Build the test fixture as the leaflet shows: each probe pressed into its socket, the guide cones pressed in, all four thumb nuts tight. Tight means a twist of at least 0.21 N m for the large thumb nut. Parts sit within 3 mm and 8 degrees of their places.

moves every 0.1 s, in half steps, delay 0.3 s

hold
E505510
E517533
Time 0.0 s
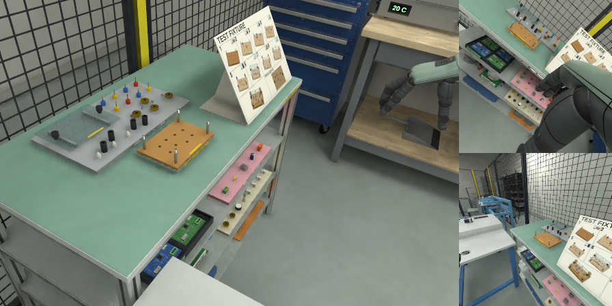C538 R623610439500600500409500541116t519487648i527625649m505626650r484626645e680619385

E529557
E534567
E527554
hold
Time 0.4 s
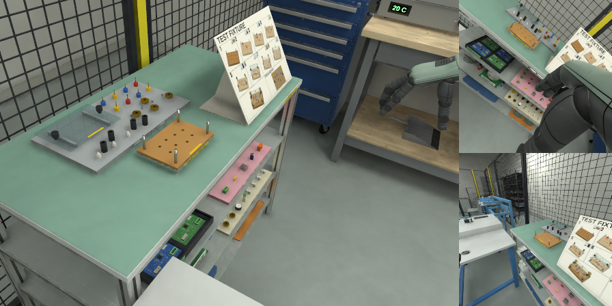C538 R623610439500600500409500541116t519487648i527625649m505626650r484626645e680619385

hold
hold
hold
hold
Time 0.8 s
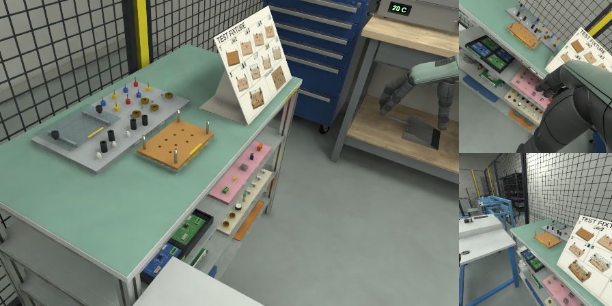C538 R623610439500600500409500541116t519487648i527625649m505626650r484626645e680619385

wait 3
Ri501500500m501500500r500488501
Ri502500500m502500500r500451492
Ri503500500m502500500r502430465
Rm502500500r503442438
Rr503474446
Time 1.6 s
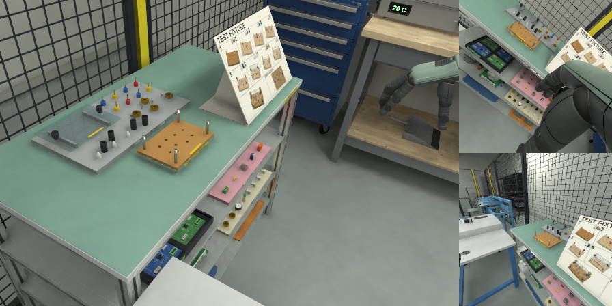C538 R623610439500600500409500541116t519487648i528625649m505626650r484623646e680619385

Rr501495471
hold
Ri500499500
R493502490t500504501i500494501m500496500
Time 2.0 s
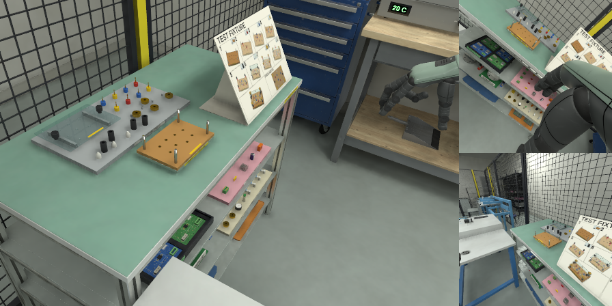C538 R623610439500600500409500542116t519487647i530625649m508626650r487548588e680619385

R484504475t500507501i500491501m500493500
R472508456501500502500t500510501i500489500m500490500
R463510440t500510500i500490500m500490500
R456512430501500502500t500510500i500490500m500489500
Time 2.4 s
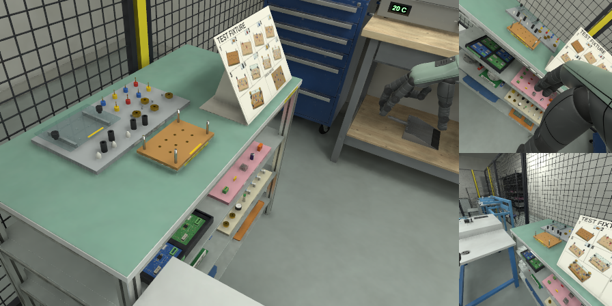C538 R622610438500600500409500542116t520488648i530622650m508625650r487548580e680619384

R450514423501500502500t500510500i500490500m500489500
R449514421501500504500t500510500i500489500m500489500
R449514421t500511500i500489500m500489500
R451514419501500502500t500511500i500489500m500489500
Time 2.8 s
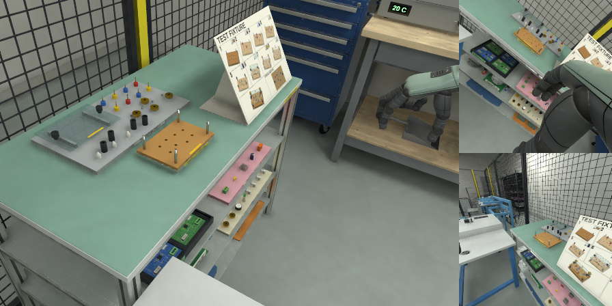C538 R615612426499600500409499542090t520501649i530608650m508612650r487548580e678622376

R449512419501500504500t500510500i500490500m500489500
R449514421t500510500i500490500m500490500
R450514423t500509500i500489500m500490500
R454514428499498504500t500510500i500494500m500490500
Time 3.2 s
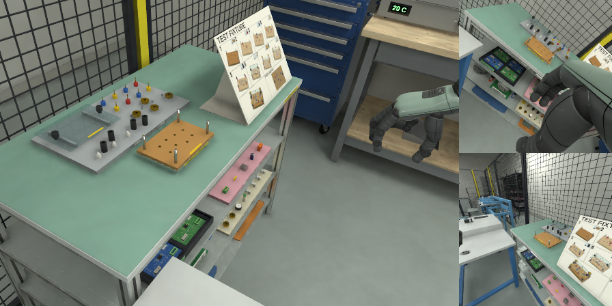C538 R603615408498600502409497542063t520514649i530594650m508597650r487548580e678624365

R460512437t500510500i500494500m500495500
R471508450t500503500m500495500
R480504466501500502500t500504500
R486502481t500502499i500498499r500500499
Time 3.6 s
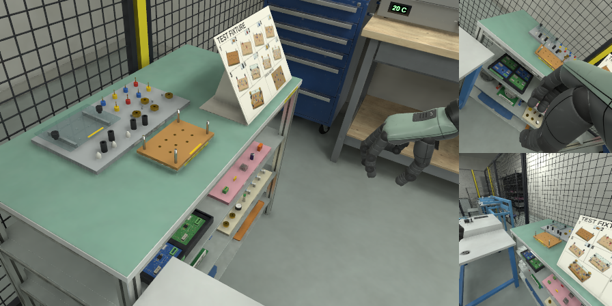C538 R592618391496600502409495542038t520526649i530582650m508584650r487548580e677625358

Rt500510498i500495499m500496499r500500497
Rt499500500i501500500m500499500r500500499
Rt500504500i500499500m500498499
Rt500497501i500503500m500501500r500500502
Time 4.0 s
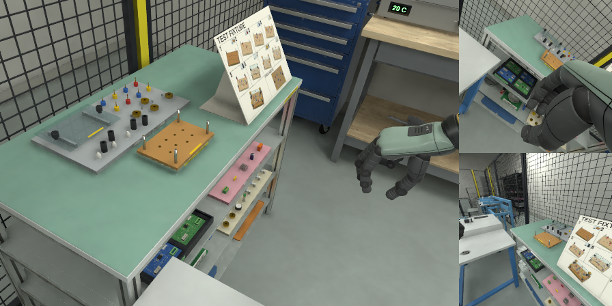C538 R587620383495600503409494542028t520532649i530578650m508579650r487548580e676626355

R500496500i500502500r500500501
R500484500e502484499
R500474500e504472499
R500476500e504472499
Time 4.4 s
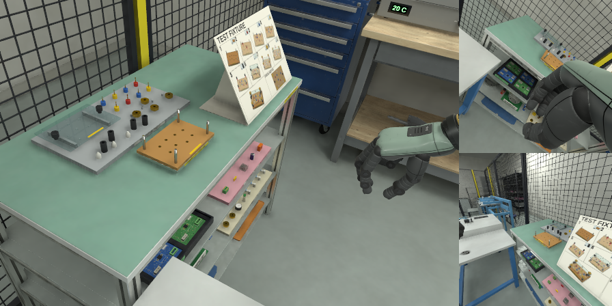C538 R587620383495600503409494541022t520536648i530577650m508577649r487548579e676626355

R502488499
hold
hold
hold
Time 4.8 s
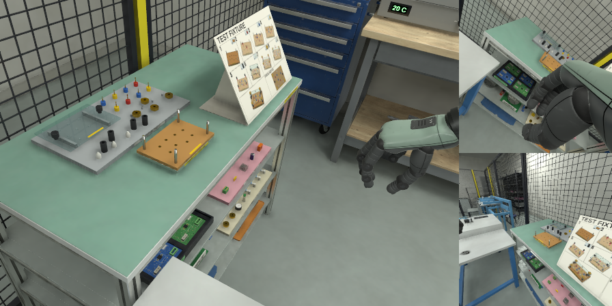C538 R587615383495600503409494541026t519534649i531578650m508578649r487548580e676621355

hold
hold
B500500496
B500500489
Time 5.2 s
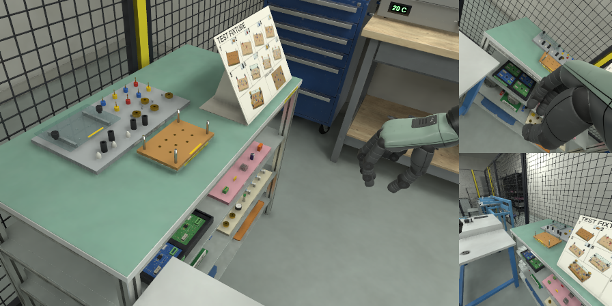C538 R587615383495600503409494541026t519534649i531578650m508578649r487548580e676621355

B500500480
R501500502 B500500471
B500500463
R501500502 B500500457
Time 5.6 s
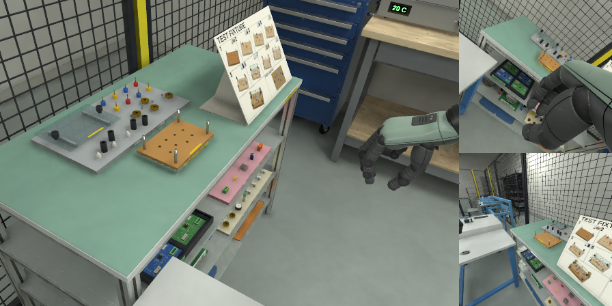C538 R588615385495600503410494543026t519534649i531578650m508578649r487548580e677621355

B500500451
B500500445
R501500502 B500500441
B500500438
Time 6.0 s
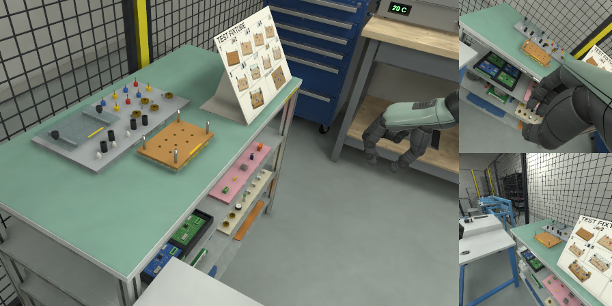C538 R594615401495600503416494554026t519534649i531578650m508578649r487548580e679621360

B500500436
B500500436
B500500436
B500500438
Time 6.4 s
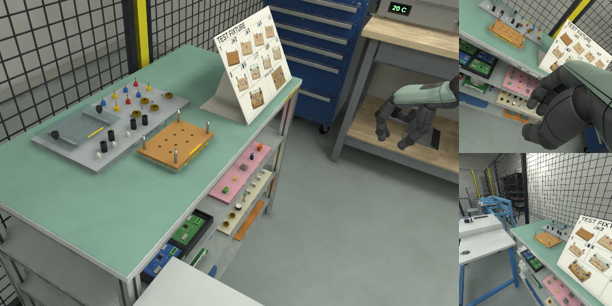C538 R608615424496600504427494569026t519534649i531578650m508578649r487548580e683621367

B500500441
B500500445
B500500449
B500500455
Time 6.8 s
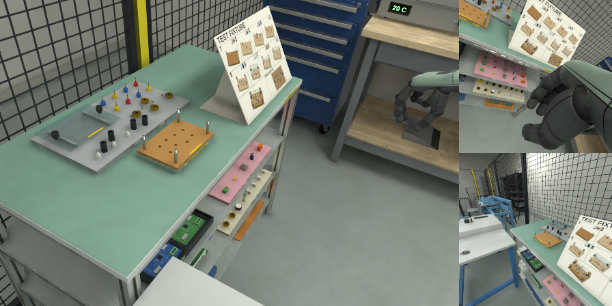C538 R627615444497600505442494581026t519534649i531578650m508578649r487548580e690621374

B500500462
R498500499 B500500470
B500500478
B500500486
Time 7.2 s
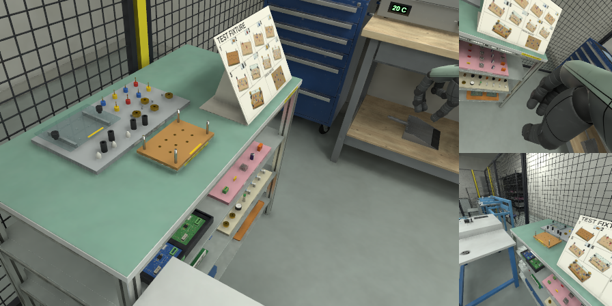C538 R644615457497600505455494589026t519534649i531578650m508578649r487548580e696621378

R498500499
B503500502
B509500508
B515500513
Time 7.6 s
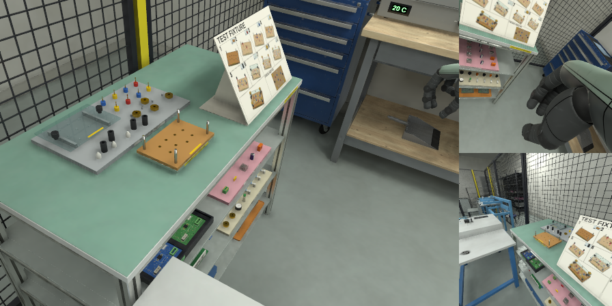C538 R652615461498600505461494592026t519534649i531578650m508578649r487548580e699621380

R498502503 B521500518
B526501523
R497500501 B532501528
B537501530
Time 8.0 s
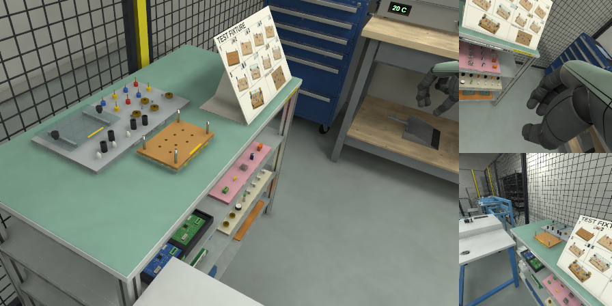C538 R646615463497600506458494591026t519534649i531578650m508578649r487548580e697621383

B542501534
B546502538
B551502542
B554502544
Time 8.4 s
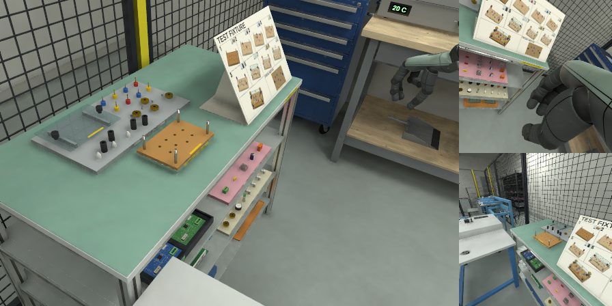C538 R629614470497600505450494587026t519534649i531578650m508578649r487548580e687621393

B557502547
R499500499 B559503549
B561503551
B563503551
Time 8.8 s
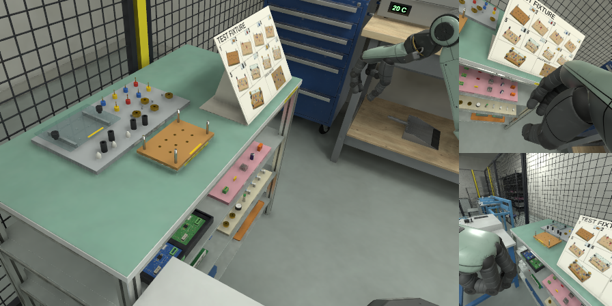C538 R605614476496600505441494580026t519534649i531578650m508578649r487548580e670621408

B563503551
B563503552
B563503552
B562503551
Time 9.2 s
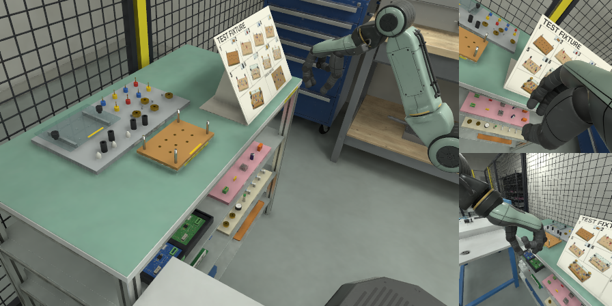C538 R568614480496600504427494568026t519534649i531578650m508578649r487548580e647621424

B560503549
B558503548
B556503545
B552503542
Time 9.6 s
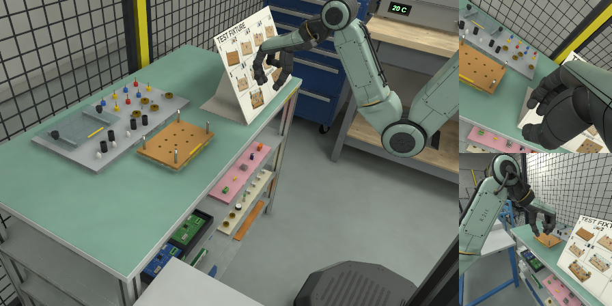C538 R534615479495600503417494556026t519534649i531578650m508578649r487548580e621621436

B548502539
B544502534
B540502532
B534502528
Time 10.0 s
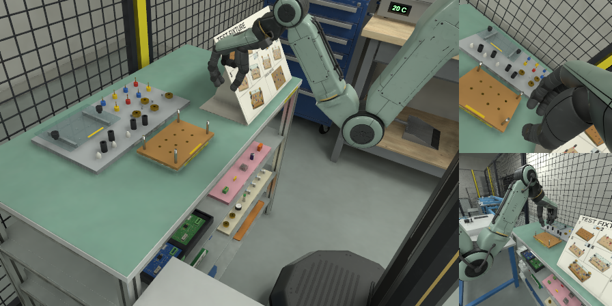C538 R504615472495600503410494543026t519534649i531578650m508578649r487548580e596621442

B529501522
B523501516
R502498502 B517501514
B511501510
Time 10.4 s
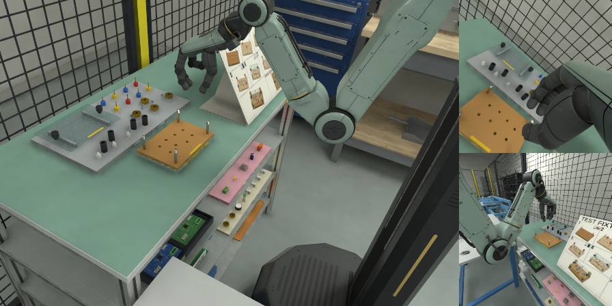C538 R485615466495600502406494534026t519534649i531578650m508578649r487548580e578621445

B506501505
hold
hold
hold
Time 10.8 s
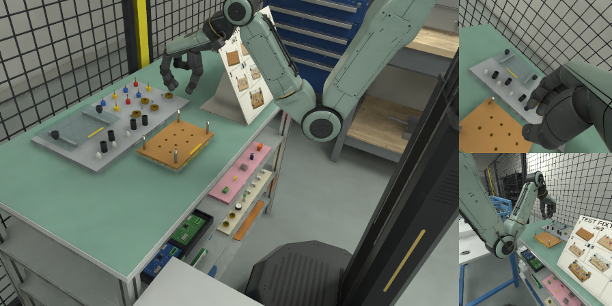C538 R477615464495600502405494531026t519534649i531578650m508578649r487548580e570621446

hold
hold
hold
hold
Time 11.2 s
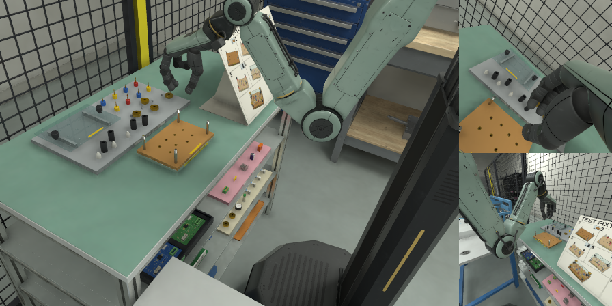C538 R477614464494600502405494531026t519534649i531578650m508578649r487548580e569621446

hold
R488506512 B500500500
R472514527500502500500
R459520544500504500500
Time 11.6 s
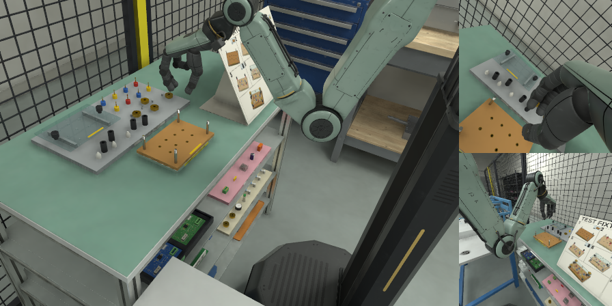C538 R477614463494600502405494531026t519534649i531578650m508578649r487548580e569621446

R451526554500504500500
R444528561500504502500
R438530564500506502500
R437530566500506502500
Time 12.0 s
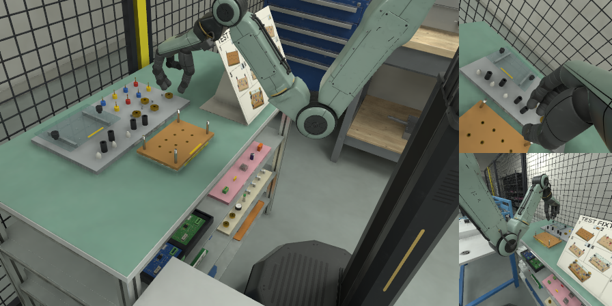C538 R470618471495600502406495533026t519534649i531578650m508578649r487548580e566620448

R437530566502506502500
R437532566502506502500
R437532566500506502500
R439530566501506504500
